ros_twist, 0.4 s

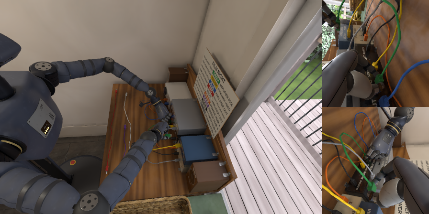R 650 8 139, 64 4 -76, -2 100 4, 7, tips 14 31 124, 15 61 126, 7 45 64, -10 43 57, -22 41 52. L 696 176 43, 64 -4 -76, -1 100 -6, 6, tips 17 -32 125, 16 -62 126, 7 -45 62, -11 -43 56, -22 -42 51. Base. Camera 501 -439 870, 14 66 -74, 99 -12 9

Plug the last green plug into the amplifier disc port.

right_twist: {linear: {x: 0.000, y: 0.000, z: 0.000}, angular: {x: 0.00, y: 0.00, z: 0.00}}
right_gripper: {position: 0.000}
right_thumb: {thumb_x: 0.000, thumb_y: 0.000, thumb_z: 0.000}
right_index: {index_x: 0.000, index_y: 0.000, index_z: 0.000}
right_middle: {middle_x: 0.000, middle_y: 0.000, middle_z: 0.000}
right_ring: {ring_x: 0.000, ring_y: 0.000, ring_z: 0.000}
right_little: {little_x: 0.000, little_y: 0.000, little_z: 0.000}
left_twist: {linear: {x: 0.003, y: 0.001, z: 0.001}, angular: {x: 0.00, y: 0.00, z: 0.00}}
left_gripper: {position: 0.000}
left_thumb: {thumb_x: 0.002, thumb_y: -0.024, thumb_z: -0.013}
left_index: {index_x: 0.006, index_y: 0.026, index_z: -0.017}
left_middle: {middle_x: 0.000, middle_y: 0.000, middle_z: 0.000}
left_ring: {ring_x: 0.000, ring_y: 0.000, ring_z: 0.000}
left_little: {little_x: 0.000, little_y: 0.000, little_z: 0.000}
cmd_vel: {linear: {x: 0.000, y: 0.000}, angular: {z: 0.000}}
